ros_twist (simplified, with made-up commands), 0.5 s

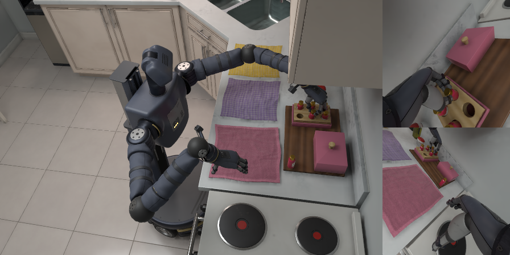R 469 -221 1082, 0 0 -100, 82 58 0, 96, tips 15 -12 123, 21 106 124, 4 106 125, -13 107 122, -28 104 102. L 698 252 1002, 0 0 -100, -99 17 0, 12, tips 14 -32 124, 24 -59 125, 6 -59 125, -10 -43 56, -22 -42 51. Base. Camera 752 -866 2196, -35 54 -77, 90 42 -11

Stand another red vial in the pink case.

right_twist: {linear: {x: 0.000, y: 0.000, z: 0.000}, angular: {x: 0.00, y: 0.00, z: 0.00}}
right_gripper: {position: 0.096}
right_thumb: {thumb_x: 0.000, thumb_y: 0.000, thumb_z: 0.000}
right_index: {index_x: 0.000, index_y: 0.000, index_z: 0.000}
right_middle: {middle_x: 0.000, middle_y: 0.000, middle_z: 0.000}
right_ring: {ring_x: 0.000, ring_y: 0.000, ring_z: 0.000}
right_little: {little_x: 0.000, little_y: 0.000, little_z: 0.000}
left_twist: {linear: {x: 0.001, y: 0.001, z: -0.008}, angular: {x: 0.00, y: 0.00, z: 0.00}}
left_gripper: {position: 0.000}
left_thumb: {thumb_x: 0.000, thumb_y: 0.000, thumb_z: 0.000}
left_index: {index_x: 0.000, index_y: 0.000, index_z: 0.000}
left_middle: {middle_x: 0.000, middle_y: 0.000, middle_z: 0.000}
left_ring: {ring_x: 0.000, ring_y: 0.000, ring_z: 0.000}
left_little: {little_x: 0.000, little_y: 0.000, little_z: 0.000}
cmd_vel: {linear: {x: 0.000, y: 0.000}, angular: {z: 0.000}}
